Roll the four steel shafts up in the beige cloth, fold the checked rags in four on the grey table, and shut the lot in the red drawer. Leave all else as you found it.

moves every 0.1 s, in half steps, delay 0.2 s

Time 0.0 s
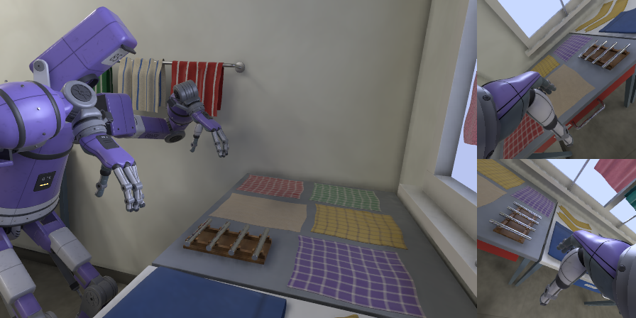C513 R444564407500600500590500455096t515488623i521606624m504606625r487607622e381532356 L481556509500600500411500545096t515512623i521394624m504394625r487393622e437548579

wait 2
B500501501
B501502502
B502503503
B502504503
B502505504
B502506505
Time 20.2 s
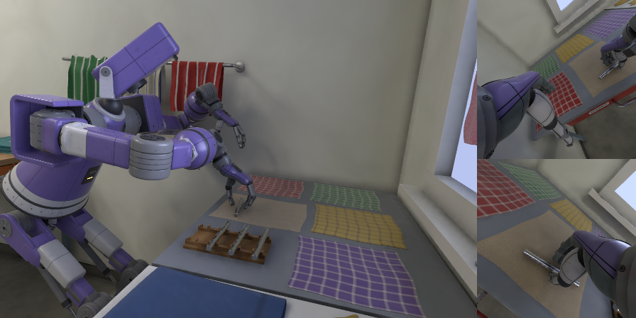C513 R512594491500600500599500488028t515525624i521569625m504569625r487569622e457545423 L497556555500600500404500527096t515512623i521394624m504394625r487393622e441548616

hold
R500502500
hold
hold
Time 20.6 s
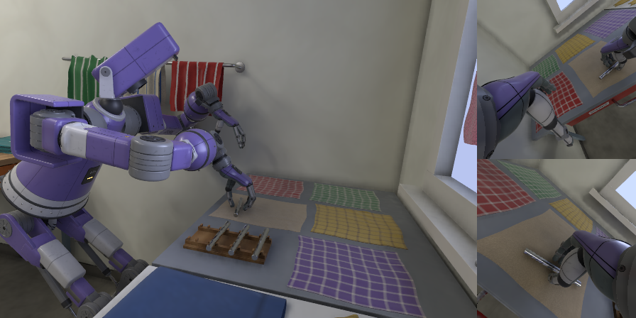C513 R512595491500600500599500488028t515525624i521569625m504569625r487569622e457545423 L497556555500600500404500527096t515512623i521394624m504394625r487393622e441548616

Rt500502500i500497500m500497500r500497500
Rt500507500i500491500m500491500r500492500
Rt500504500i500496500m500498500r500494500
Rt501505499i500497499m500499499r500494500
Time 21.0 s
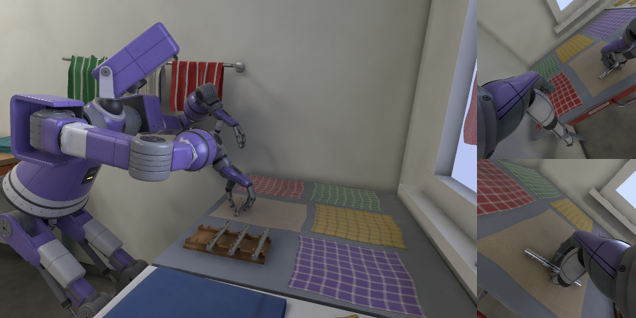C513 R512595491500600500599500488023t515527624i521565626m504565626r487566622e457545423 L497556555500600500404500527096t515512623i521394624m504394625r487393622e441548616

Rt500500501i500497500m500497500r500498500
Rt500502500i500495500r500497500
Rt500502500m500496500r500498500
Rt500505500m500497500
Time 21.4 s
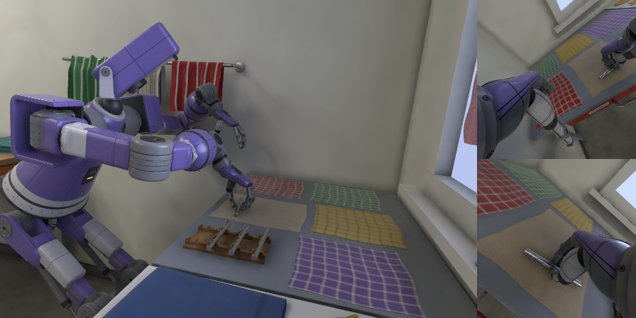C513 R512595491500600500599500488015t515531624i521560626m504561625r487560622e457545423 L497556555500600500404500527096t515512623i521394624m504394625r487393622e441548616

hold
Rt500501500i500498500r500496500
Rt501505498i500495499m500499499r500495500
Rt501509496i500493497m500497498
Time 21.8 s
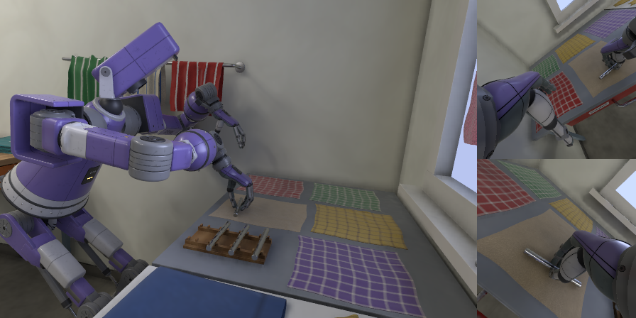C513 R512595491500600500599500488011t515533625i521559626m504559626r487558622e457545423 L497556555500600500404500527096t515512623i521394624m504394625r487393622e441548616

Rt501509497i500495498m500498499r500498499
Rt501511497i500493498m500497499r500498499
Rt501511497
hold
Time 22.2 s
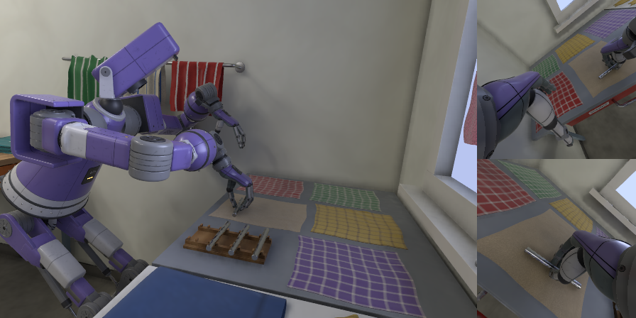C513 R512595491500600500599500488009t515533624i521558626m504558625r487555622e457545423 L497556555500600500404500527096t515512623i521394624m504394625r487393622e441548616

Ri499492497
hold
R501498501
R500496503500502500500
R501492504500506500500
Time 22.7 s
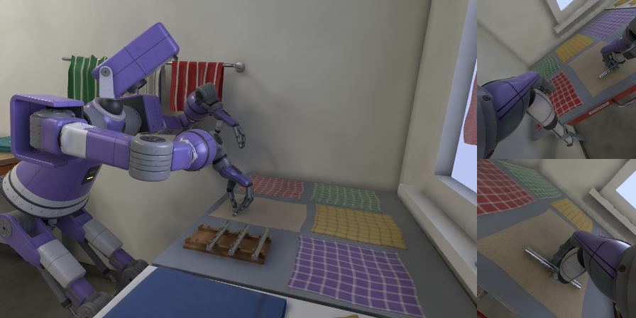C513 R512595491500600500599500488009t515533624i521557625m504557625r487555622e457545423 L497556555500600500404500527096t515512623i521394624m504394625r487393622e441548616

R502488507500508500500
R504490510500510500500
R506496514500514500500
R506498517500514500500
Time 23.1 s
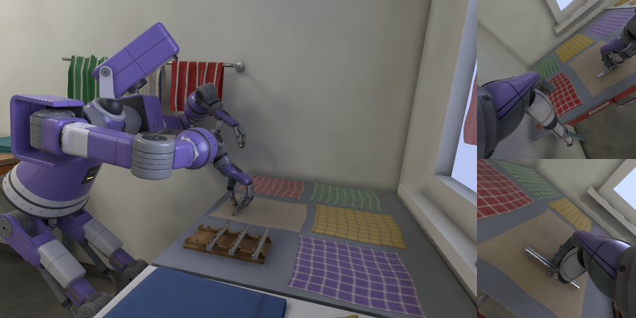C513 R512594492500600500599500483009t515533624i521557625m504557625r487554621e458544426 L497556555500600500404500527096t515512623i521394624m504394625r487393622e441548616

R505498515500514500500
R504502513500510500500
R504506507500508500500
R501508504
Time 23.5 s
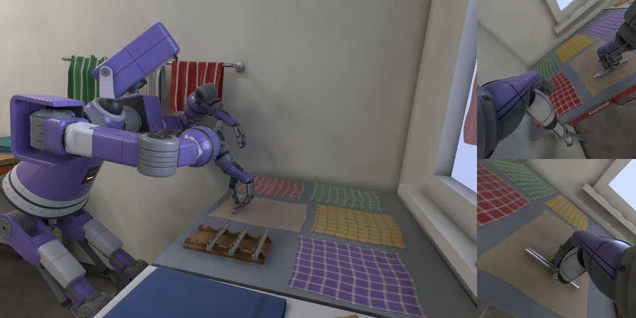C513 R513594495500600500597500474009t515533624i521557625m504557625r487554621e460544431 L497556555500600500404500527096t515512623i521394624m504394625r487393622e441548616

R500508503t499507499i500495499
Rt499501500i500497499
hold
Rt500502499i500498499
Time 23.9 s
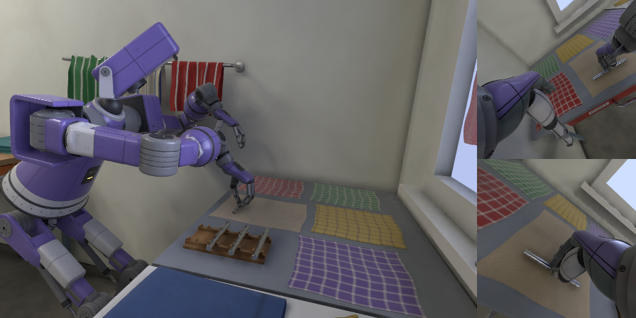C513 R514594496500600501596500472002t515538623i521554625m504556624r487554621e460545432 L497556555500600500404500527096t515512623i521394624m504394625r487393622e441548616

hold
Ri500499500m500500501
R499506499t500501500i500499500m500500501
R499502499t500499500i500501500m500501500r500501500
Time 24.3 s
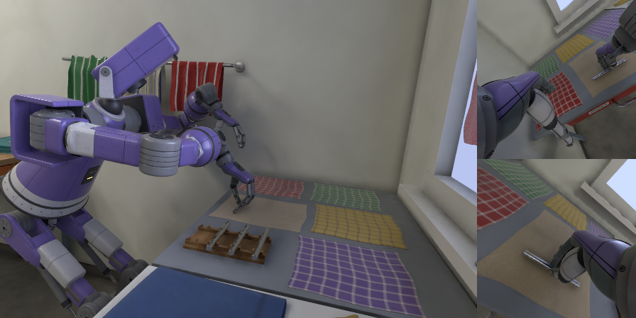C513 R514594496501600501596500472003t515537623i521554624m504556624r487554621e460545432 L497556555500600500404500527096t515512623i521394624m504394625r487393622e441548616

R499500499t500498500
Rt500497500i500502500m500502499r500503500
R500498500t500497500i500503500m500503500r500503500
R500496500t500494500i500508500m500507500r500508500
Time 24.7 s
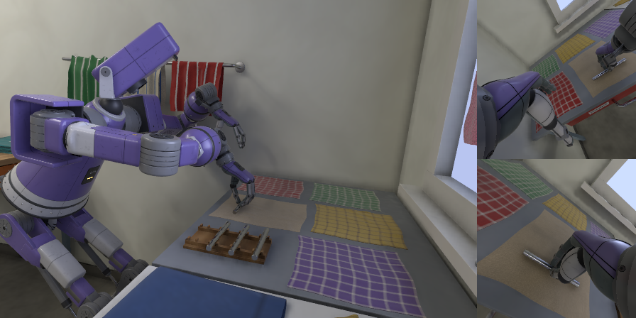C513 R514594496500600500596500472006t515535623i521556624m504557624r487555621e460544432 L497556555500600500404500527096t515512623i521394624m504394625r487393622e441548616

R500492500t500489501i500513501m500512501r500513500
R500492500i500512501m500511501r500512500
R500494500t500493501r500509500
Ri500503500
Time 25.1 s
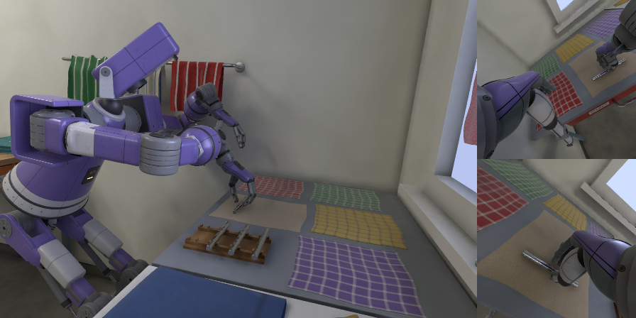C513 R514593496500600500596500472027t515525624i521568625m504568625r487567621e460544432 L497556555500600500404500527096t515512623i521394624m504394625r487393622e441548616

Rm500501500
Ri500501500
hold
R499494499
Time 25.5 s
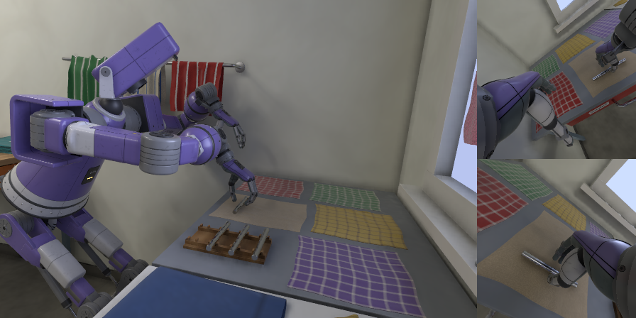C513 R514592496500600500596500472033t514522624i521571625m504571625r487572621e460544432 L497556555500600500404500527096t515512623i521394624m504394625r487393622e441548616

R499486496
R498476490
R498466484
R495464468
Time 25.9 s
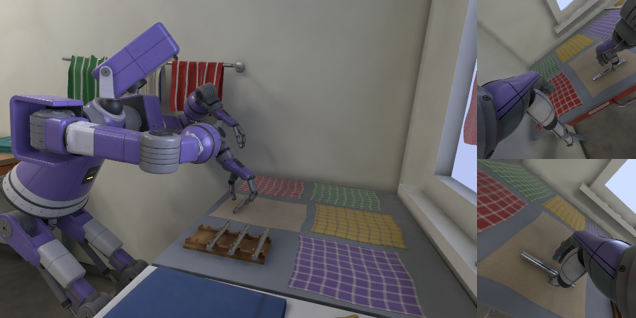C513 R513590495500600500596500472034t514522624i521571625m504571625r487572621e460542431 L497556555500600500404500527096t515512623i521394624m504394625r487393622e441548616

R491466449
R485478430
R483490417
R481498410
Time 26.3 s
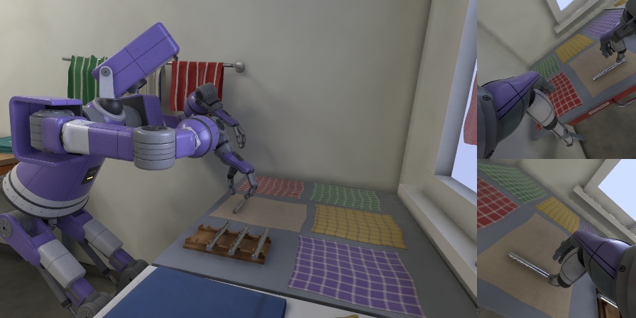C513 R512583485500600500596500472034t515522624i521571625m504571625r487572621e457539422 L497556555500600500404500527096t515512623i521394624m504394625r487393622e441548616

R480498408
R479496407
R481496410
R481498407
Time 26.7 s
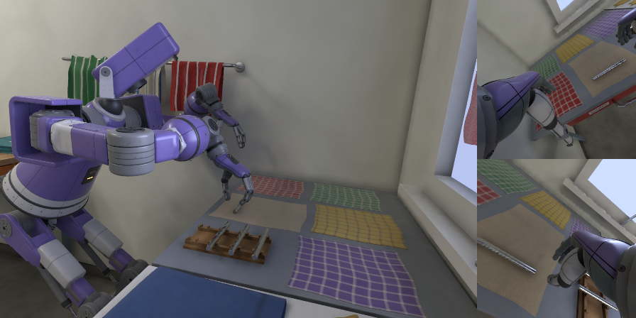C513 R507583467500600501596500472034t515522624i521571625m504571625r487572621e448539406 L497556555500600500404500527096t515512623i521394624m504394625r487393622e441549616

R483498414
R483498420
R485498427
R485498432
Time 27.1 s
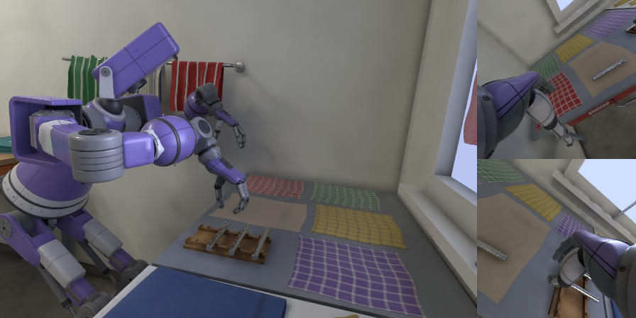C513 R504582449500600501596500472034t515522624i521571625m504571625r487572621e437539393 L497556555500600500404500527096t515512623i521394624m504394625r487393622e441549616

R486500437
R488506444
R489514451
R492522465
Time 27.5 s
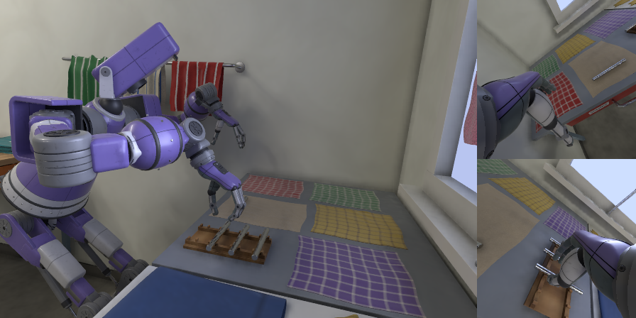C513 R501582435500600500596500472034t515522624i521571625m504571625r487572621e426539385 L497556555500600500404500527096t515512623i521394624m504394625r487393622e441548616

R495530476
R497532486
R497532492
R499526496
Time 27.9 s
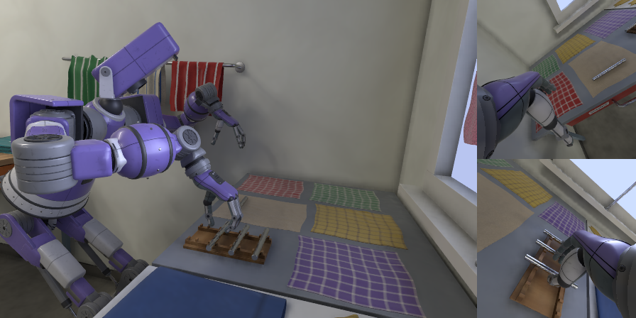C513 R499588430500600500596500472034t515522624i521571625m504571625r487572621e422542383 L497556555500600500404500527096t515512623i521394624m504394625r487393622e441548616

R499520499
R500512497
R500508497
hold
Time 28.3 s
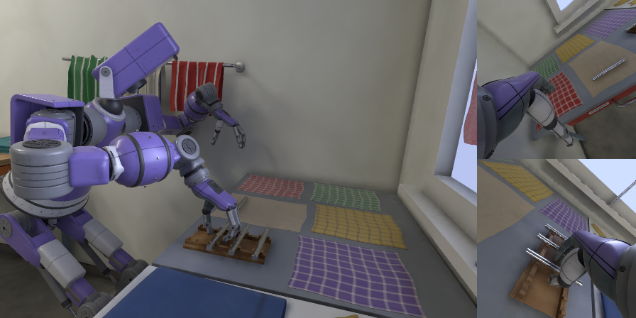C513 R499592429500600500596500472034t515522624i521571625m504571625r487572621e421544382 L497556555500600500404500527096t515512623i521394624m504394625r487393622e441548616

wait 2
Rt500505500i500495500m500496500r500496500
hold
Rt500505500i500495500m500496500r500496500
Rt500504500i500495500m500495500r500496500
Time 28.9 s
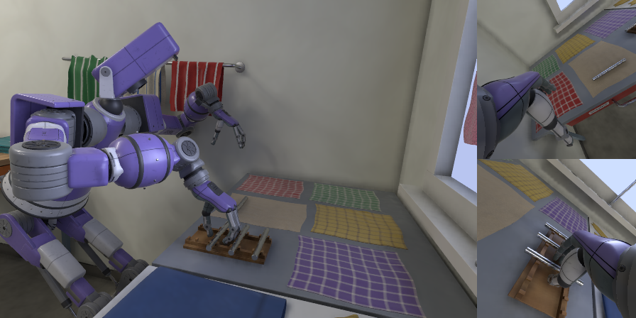C513 R499592429500600500596500472029t515525624i521569625m504569625r487570621e421544382 L497556555500600500404500527096t515512623i521394624m504394625r487393622e441548616

Rt500504500i500495500r500496500
Rt500504500i500495500m500495500r500496500
Rt500504500i500495500m500495500r500496500
Rt500504500i500495500m500495500r500496500
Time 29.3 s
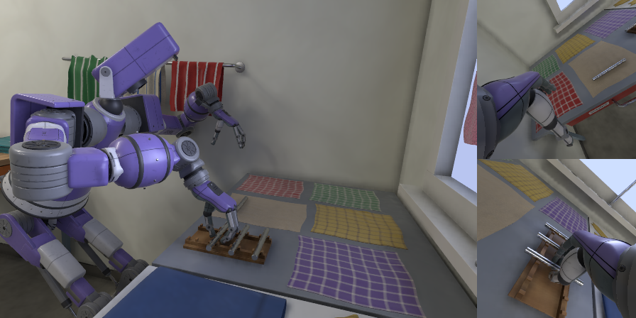C513 R499592429500600500596500472018t515530624i521562626m504564625r487565621e421544382 L497556555500600500404500527096t515512623i521394624m504394625r487393622e441548616

Rt500504500i500494500m500495500r500496500
Rt500502500i500499500m500495500r500496500
Rt501508498i500495498m500498499r500493500
Rt502517494i499491496m500497498
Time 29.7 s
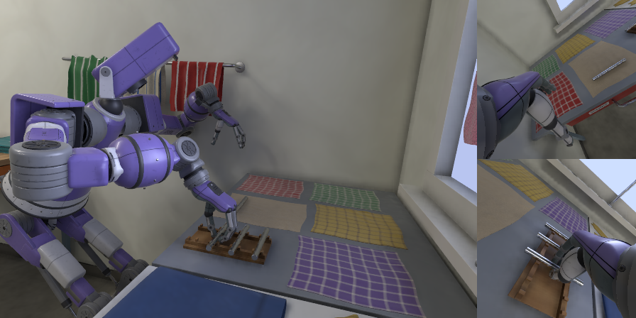C513 R499592429500600500596500472010t515533625i521558626m504558626r487560621e421544382 L497556555500600500404500527096t515512623i521394624m504394625r487393622e441548616

Rt503524491i499487495m501496497r501497499
Rt502522491i499488495m501495497r501495498
R499500501t502522491i499487495m500494497
Rr501495498
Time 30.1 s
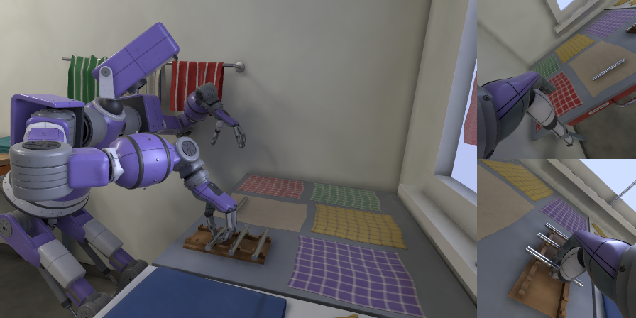C513 R499593429500600500596500472007t515535624i521557625m504558625r487558622e421544382 L497556555500600500404500527096t515512623i521394624m504394625r487393622e441548616

hold
hold
R500496500
R500490500
R500482500
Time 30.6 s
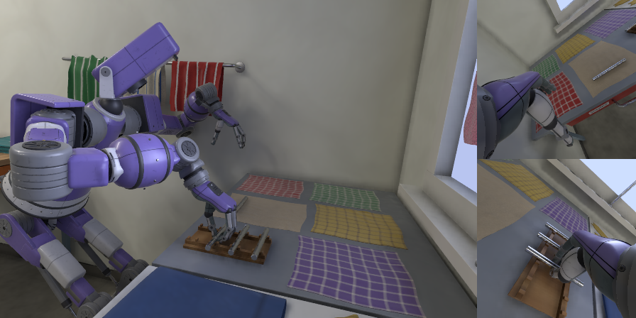C513 R499593429500600500596500472007t515535624i521557625m503558625r488558622e421544382 L497556555500600500404500527096t515512623i521394624m504394625r487393622e441548616

R500474500
R501468504
R504464513
R510472530
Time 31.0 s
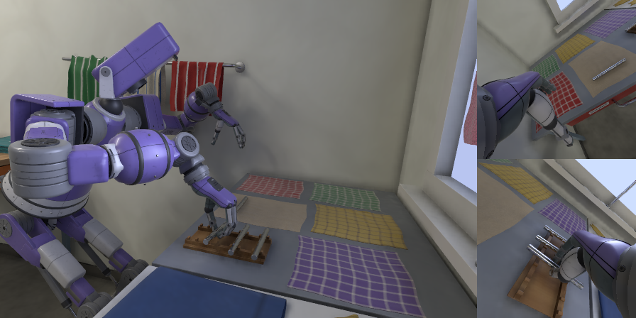C513 R499588429500600500596500472007t516536624i521558626m503557625r488556621e421542382 L497556555500600500404500527096t515512623i521394624m504394625r487393622e441548616

R516484546
R521492562
R522496569t500521492i499485494m501495498r500497499
R522500575
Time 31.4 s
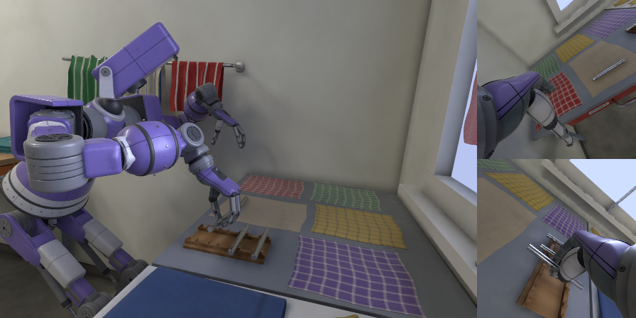C513 R502584438500600500596500472007t516536624i521558626m503557625r488556621e429541387 L497556555500600500404500527096t515512623i521394624m504394625r487393622e441548616

R525502580
R525500580
R525498580
R525500580
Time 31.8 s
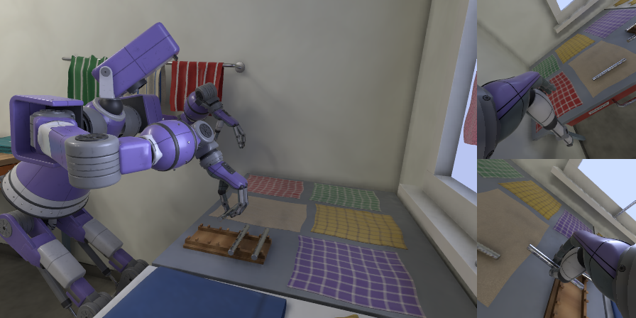C513 R507584454500600500596500472007t516535624i520558625m504557625r487556621e441541397 L497556555500600500404500527096t515512623i521394624m504394625r487393622e441548616

R527500582
R527500582
R527500579
R524500576
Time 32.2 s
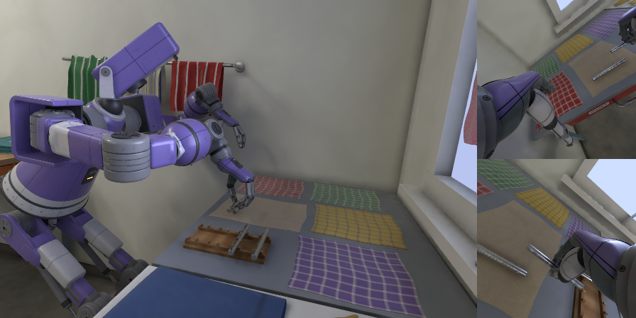C513 R513584470500600500596500472007t516535624i520558625m504557625r487556621e452541411 L497556555500600500404500527096t515512623i521394624m504394625r487393622e441548616

R524498573
R521498568
R519500558t499521492
R514504546
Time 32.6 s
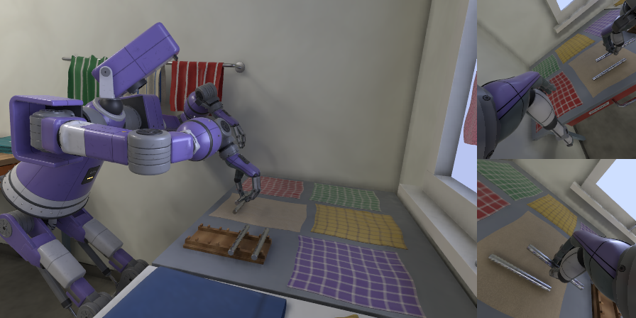C513 R518585485500600500596500472007t516535624i520558625m504557625r487556621e458541425 L497556555500600500404500527096t515512623i521394624m504394625r487393622e441548616

R512508539
R507516524
R504520510
R501518501
